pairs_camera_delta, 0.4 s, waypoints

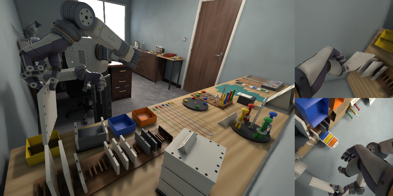R -271 -51 675, 17 43 -88, 97 7 23, 27, tips 15 26 125, 21 68 125, 4 68 125, -12 69 122, -28 71 109. L -285 -34 371, 7 99 10, 91 -11 39, 5, tips 15 -34 125, 21 -55 125, 4 -54 124, -10 -40 66, -21 -39 59. Base. Camera 1314, 8 -89 -44

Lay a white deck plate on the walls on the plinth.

R: position x=+18 y=+4 z=-48 rotation rx=+0.9 ry=+3.3 rz=-3.0 grip=-1 thumb thumb_x=+0 thumb_y=+0 thumb_z=+0 index index_x=+0 index_y=+0 index_z=+0 middle middle_x=+0 middle_y=+0 middle_z=-1 ring ring_x=+0 ring_y=+0 ring_z=+0 little little_x=+0 little_y=+0 little_z=+0 | L: position x=+37 y=-36 z=+89 rotation rx=-0.5 ry=+10.8 rz=+5.7 grip=-5 thumb thumb_x=+0 thumb_y=-12 thumb_z=-3 index index_x=-1 index_y=+7 index_z=-3 middle middle_x=+1 middle_y=+6 middle_z=-3 ring ring_x=+0 ring_y=+0 ring_z=+0 little little_x=+0 little_y=+0 little_z=+0 | base forward=+0 left=+0 turn_left=+0.0
